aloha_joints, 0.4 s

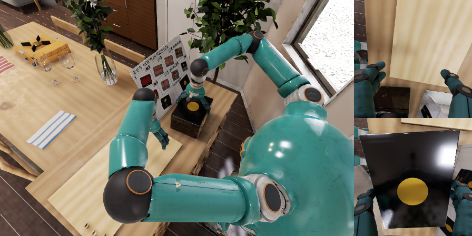R joints 128 53 -86 104 104 -84 64, 475 -57 111, -1 -1 -100, 97 24 -1, 126, tips 0 -83 140, 12 81 142, -12 81 142. L joints 148 77 -115 109 -65 75 67, 487 222 142, 0 -1 -100, 97 24 -1, 116, tips 0 68 146, 12 -65 147, -12 -66 146. Torso joints 365. Base. Camera 184 463 777, 36 -49 -79, -77 -64 4
[2.581, 1.341, -2.000, 1.909, -1.138, 1.306, 1.164, 0.92, 0.000, 0.068, 0.146, 0.012, -0.065, 0.147, -0.012, -0.066, 0.146, 2.227, 0.924, -1.493, 1.821, 1.822, -1.459, 1.115, 1.00, 0.000, -0.083, 0.140, 0.012, 0.081, 0.142, -0.012, 0.081, 0.142, 0.365, 0.000, 0.000, 0.000]

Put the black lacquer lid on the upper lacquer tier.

[2.581, 1.341, -2.000, 1.909, -1.139, 1.306, 1.164, 0.92, 0.000, 0.067, 0.146, 0.012, -0.066, 0.147, -0.012, -0.065, 0.147, 2.227, 0.922, -1.496, 1.837, 1.806, -1.452, 1.134, 1.00, 0.000, -0.085, 0.139, 0.012, 0.082, 0.141, -0.012, 0.082, 0.141, 0.365, 0.000, 0.000, 0.000]
